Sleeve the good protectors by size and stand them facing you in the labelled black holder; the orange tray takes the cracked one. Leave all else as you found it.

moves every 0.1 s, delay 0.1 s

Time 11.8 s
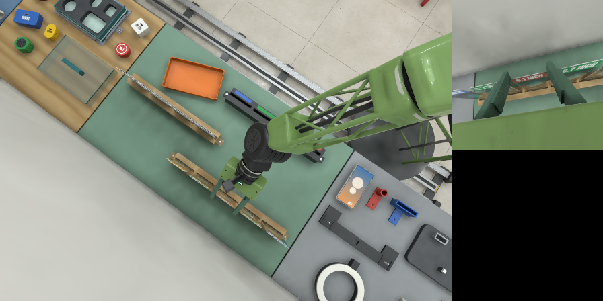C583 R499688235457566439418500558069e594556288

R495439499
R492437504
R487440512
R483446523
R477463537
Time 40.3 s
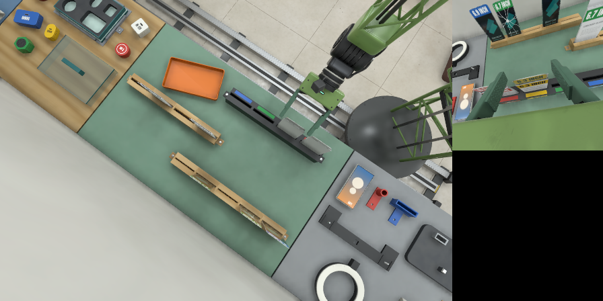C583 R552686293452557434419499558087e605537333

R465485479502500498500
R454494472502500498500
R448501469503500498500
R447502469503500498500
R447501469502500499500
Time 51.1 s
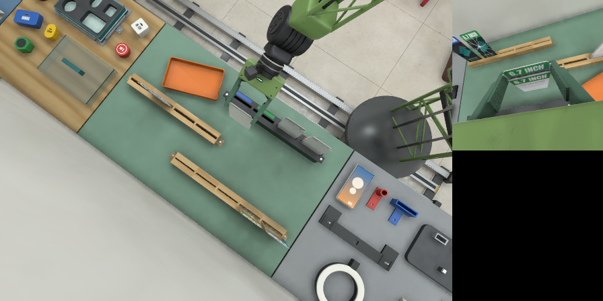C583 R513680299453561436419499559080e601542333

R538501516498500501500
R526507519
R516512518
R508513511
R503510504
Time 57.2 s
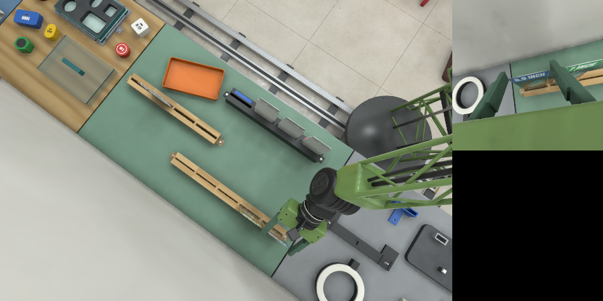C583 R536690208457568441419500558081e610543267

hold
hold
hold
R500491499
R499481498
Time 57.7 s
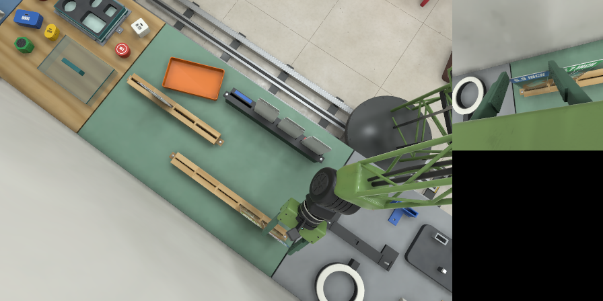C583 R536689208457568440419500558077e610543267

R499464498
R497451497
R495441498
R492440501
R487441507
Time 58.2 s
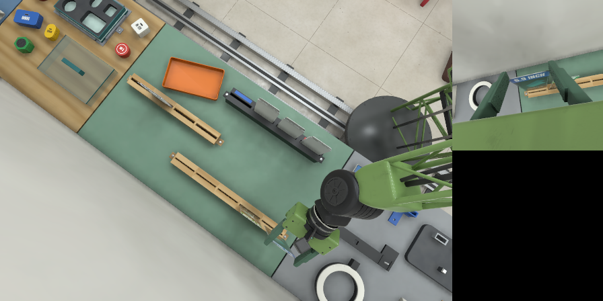C583 R534665207457568441419500558077e622530272

R481446515
R472459527
R465474537
R462488544499500500500
R461497547
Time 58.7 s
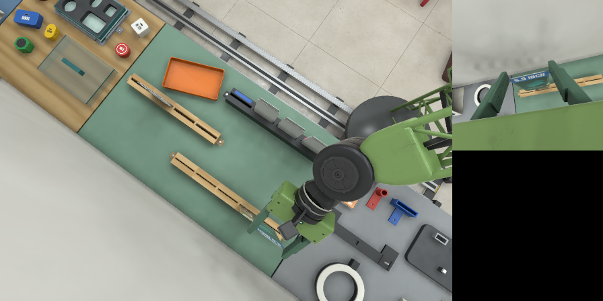C583 R520642221457568440419500558077e629522285

R460501548
R460501547
R460500547
R460500548499501501500
R460500548
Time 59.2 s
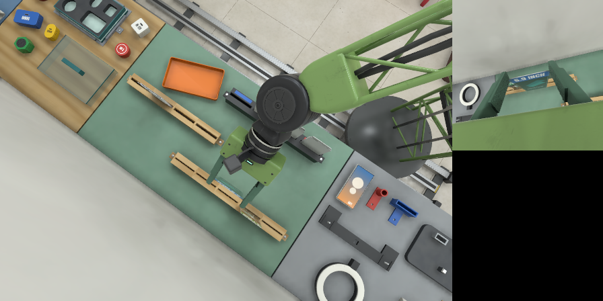C583 R498642247458568440419500558077e617528299

R460500548
R461501547500500501500
R461501547
R460500547
R460500548
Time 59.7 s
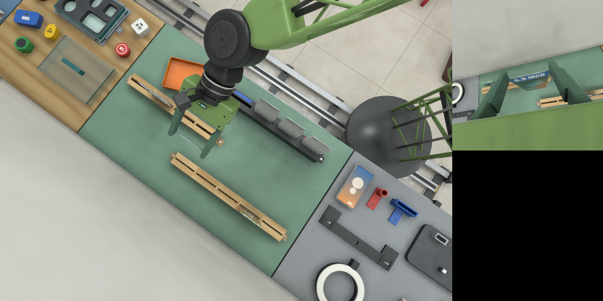C583 R477643274457567440419500558077e604538313

R461500548499500501500
R461500547
R460500547
R460501547
R463501545
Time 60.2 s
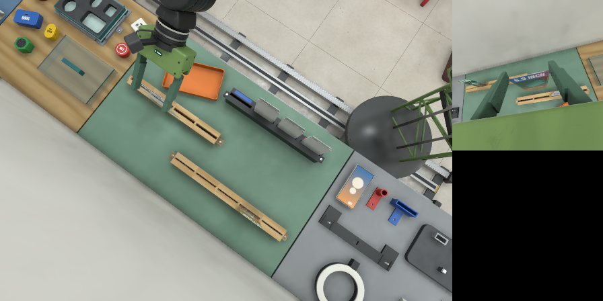C583 R455643300457567439418500558077e590554328

R466502540499501501500
R473505532
R480509525
R489509514
R495509506
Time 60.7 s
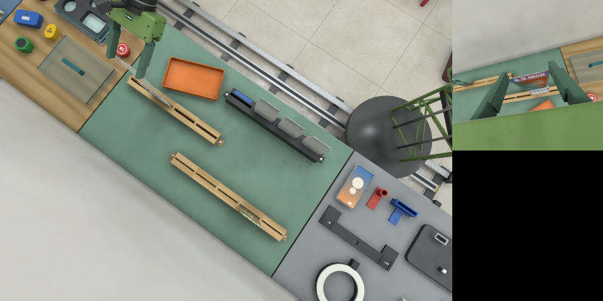C583 R440646319456566439419500558077e578571340

R499505502
hold
hold
hold
R500506499
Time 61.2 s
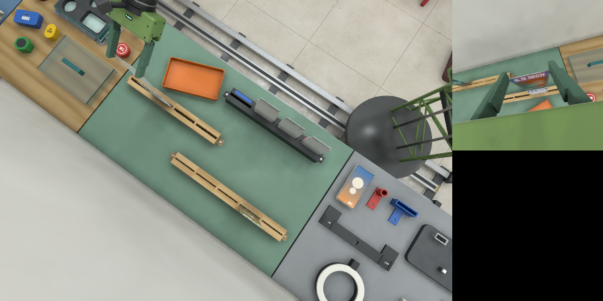C583 R439647320456566439419500558077e577573341

R500511499
R498514497
R497513496
R498513497
R500514500
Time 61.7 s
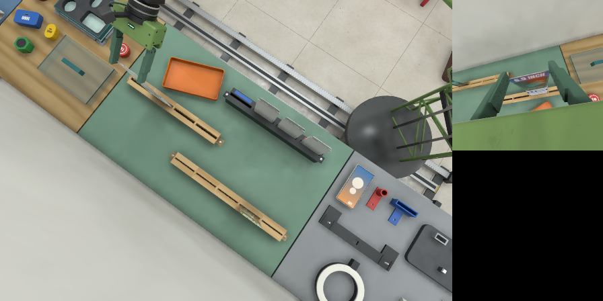C583 R439653318456566439419500558077e575576341

R500519500501500499500
R500525500502500498500
R500532501502500498500
R502536502502500499500
R502539503
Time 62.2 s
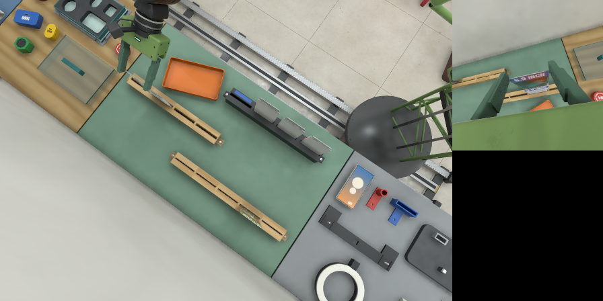C583 R439667319457568440419500558077e573581341

R502538503
R502535503
R502529503
R502521502
R501513501
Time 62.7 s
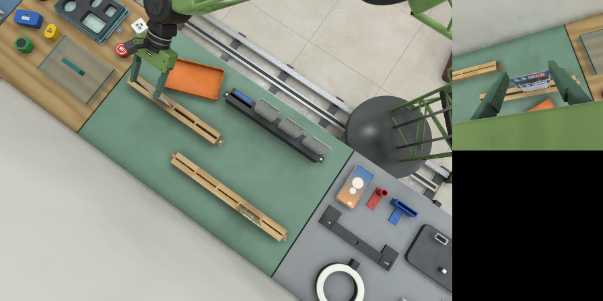C583 R440686320458569441419500558077e569589342

R501505500
hold
hold
hold
R499500501500500500517
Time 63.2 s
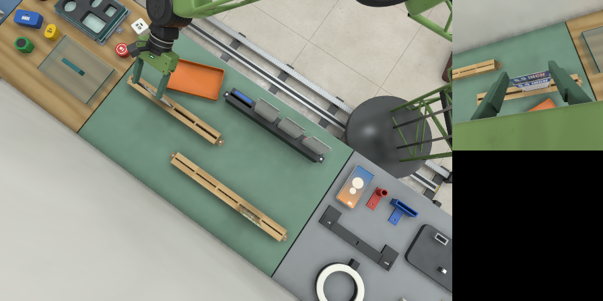C583 R440688320458569441419500558077e568590342

hold
R500500500
hold
R500503500
R501508501
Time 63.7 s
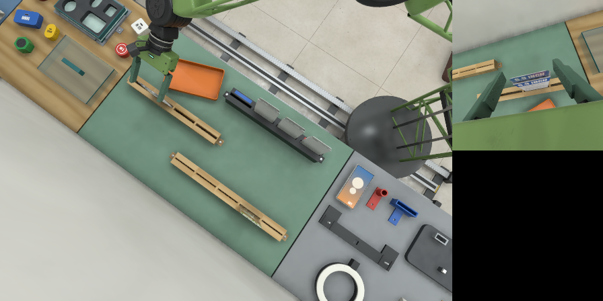C583 R440688320457569441419500558094e568591342

R501512501
R501514501
R501515501
R501511502
R501505501
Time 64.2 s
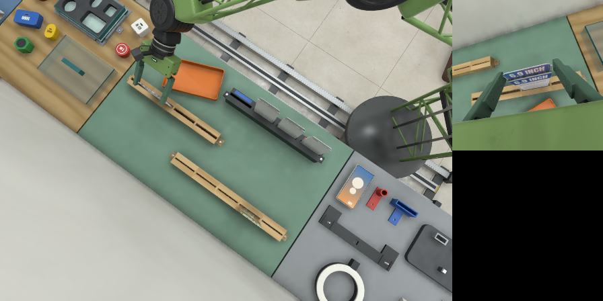C583 R441695321458569441419500558094e567594343

hold
hold
R500500500499500500484
hold
R500500500500500500500
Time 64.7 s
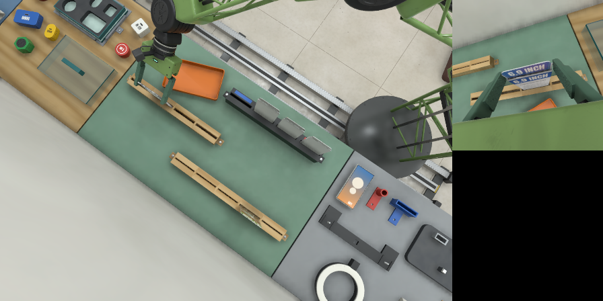C583 R441696321457568440419500558091e566594343

R500500500
hold
hold
hold
hold
R499491499
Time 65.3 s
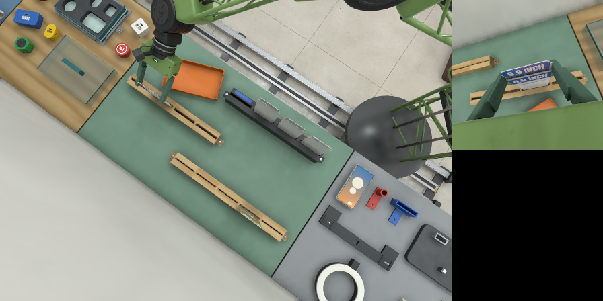C583 R441696321457568440419500558084e566595343

R499481499
R501468501
R504464505
R513472514
R524485520
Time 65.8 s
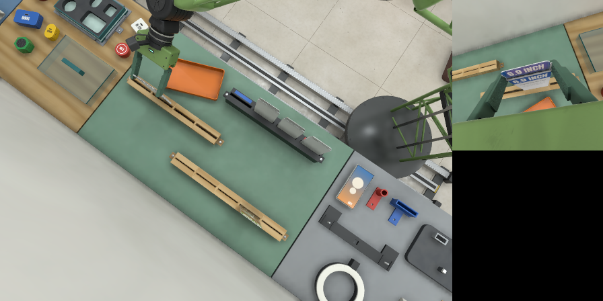C583 R442682322457568441419500559084e570587343

R540495513499500501500
R553498500498499501500
R560498489498499501500
R560500483498499500500
R561500479498500500500
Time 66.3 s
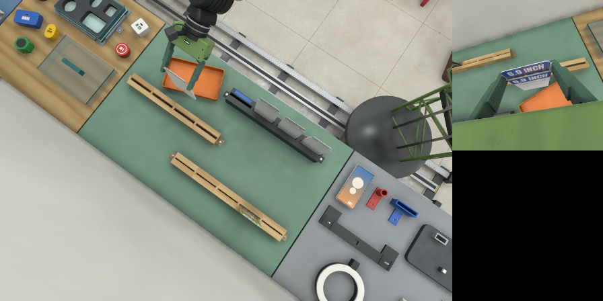C583 R468679324455565439419500559084e582567346

R561500479498500501500
R561500482498499501500
R559501486498499501500
R552500496
R543501507499499500500
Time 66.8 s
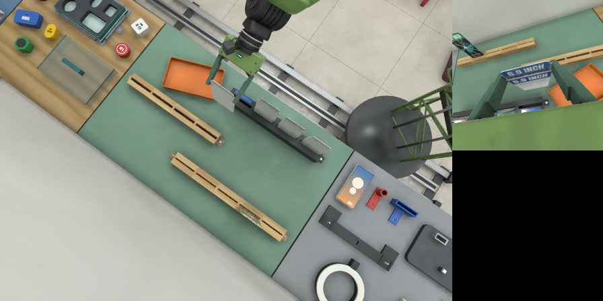C583 R500679315453562437419499559084e596548342

R531506516
R519511519
R510513513
R503511506
R500506501
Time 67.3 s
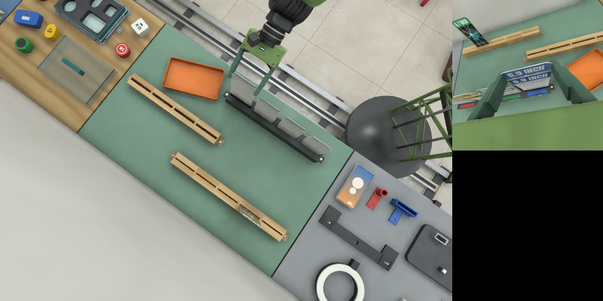C583 R513684322454561436419500558084e600545348

R500502500
hold
hold
R500504500
R500507500499500500500
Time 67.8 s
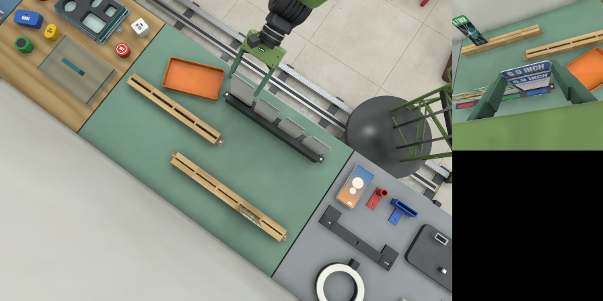C583 R513685322454561436419500558084e599546349

R500511500
R500513500
R500515500
R500517500
R500515500
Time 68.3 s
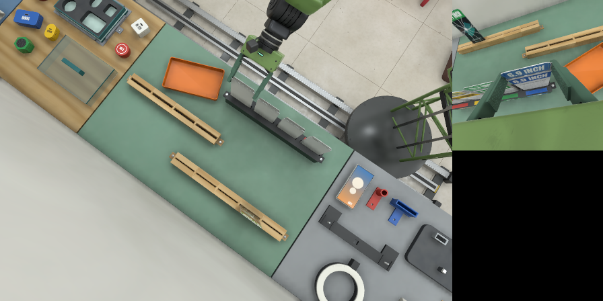C583 R513692322454561435419500558084e596551350

R500510500
R500504500
R500501500500500500510
R500500500500500500504
hold
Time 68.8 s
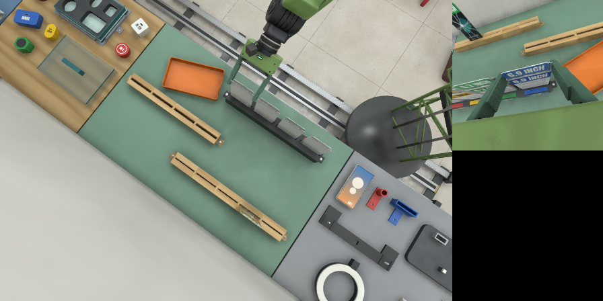C583 R513695322454561435419501558088e593554351

hold
hold
hold
R500492500
R500482500
R501470499
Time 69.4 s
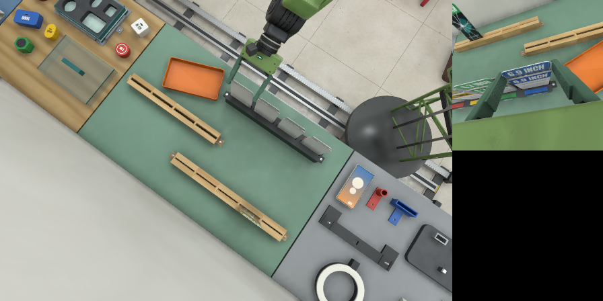C583 R513694322454561435419501558088e594553350

R501465495500500500495
R502470479499500501500
R504481461
R504491447498500501500
R506497441497500502500
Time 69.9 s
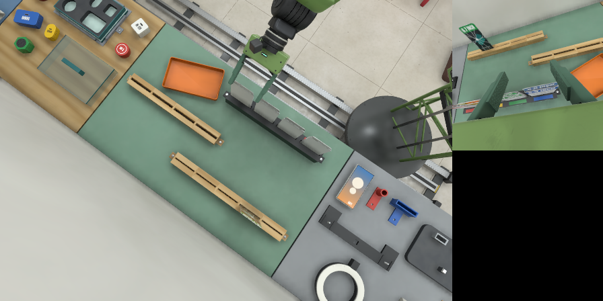C583 R514679313453560435419500558083e602542343

R506500438497500502500
R506500438497500502500
R507499438497500502500
R506501439497500502500
R507504439497500502500
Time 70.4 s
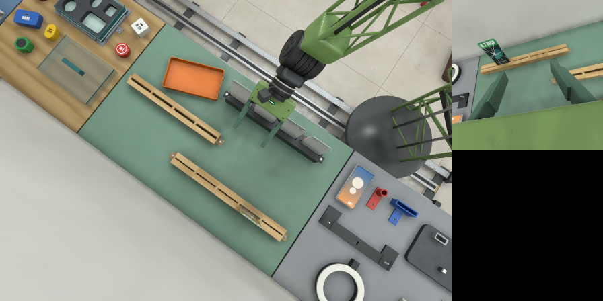C583 R517678279451555432419501559083e601541321

R507508440498500502500
R506515441498500502500
R506522444
R505528450
R505529457
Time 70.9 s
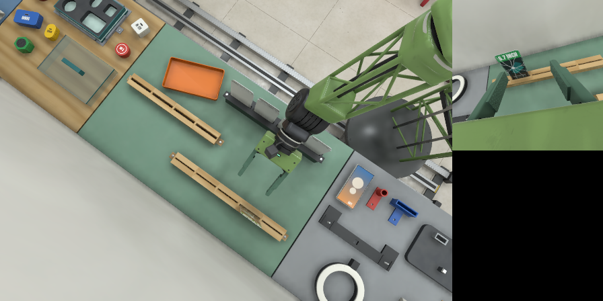C583 R520685247450551430419500559083e597547298

R504527466
R503522475
R502514484
R501509490
R500504496
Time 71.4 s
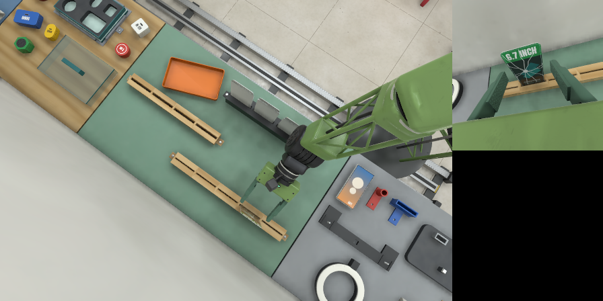C583 R522698229450551430419500559083e591557284

hold
R500500500
hold
R500501500
R499506499
R498512497
